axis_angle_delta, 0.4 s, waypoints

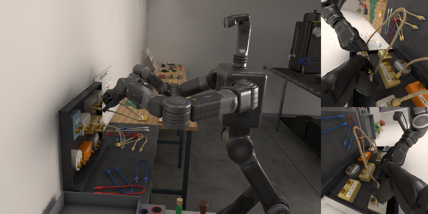R 590 -50 1093, 72 0 -70, 0 100 -1, 0, tips 17 37 105, 19 55 108, 7 45 63, -10 43 56, -22 42 51. L 615 72 1090, 71 0 -70, 1 100 0, 0, tips 19 -38 106, 19 -55 108, 6 -45 63, -11 -43 56, -22 -42 51. Base. Camera 326 1339 1513, 2 -96 -29, -100 -3 4

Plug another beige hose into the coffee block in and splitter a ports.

right position: 0.0 0.0 0.0; gripper: 0.1; thumb: 0.2 0.7 -0.3; index: 0.2 -0.7 -0.4; middle: 0.0 -0.1 0.2; ring: 0.0 0.0 0.0; little: 0.1 -0.1 0.1
left position: 0.9 0.3 0.4; rotation: 0.17 -0.66 0.73 0.4; gripper: 0.1; thumb: 0.2 -2.0 -1.3; index: 0.4 1.9 -1.4; middle: 0.0 0.1 0.1; ring: 0.0 0.0 0.0; little: 0.0 0.0 0.0
base: 0.0 0.0 0.0
